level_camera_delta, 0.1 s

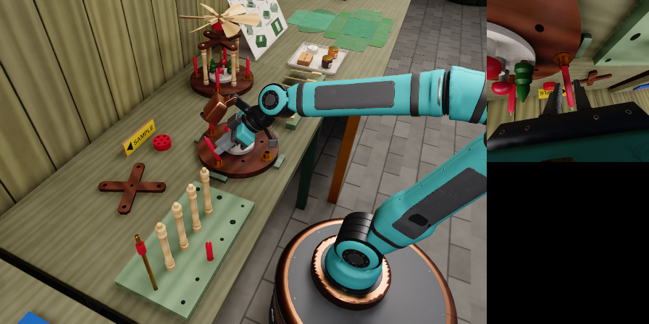R -69 651 757, -71 70 3, -4 0 -100, 23. Camera 742, 0 68 73, 100 0 0

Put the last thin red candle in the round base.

R502491499499500489500
